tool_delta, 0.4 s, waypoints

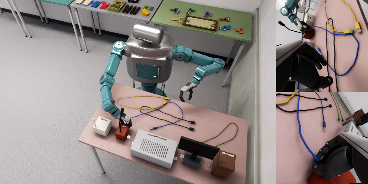R -101 1241 717, -3 99 -12, 98 0 -22, 12, tips 20 35 123, 22 63 125, 4 61 124. L 338 1160 879, 10 91 -41, 97 0 24, 30, tips 15 -24 124, 21 -69 126, 4 -69 125. Base. Camera 1286, -1 77 63, 100 1 0

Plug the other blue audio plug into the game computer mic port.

R512508480496499517516t497491501i499507500m500508501 L500500500500500500499t500500500m500501500 B500500500
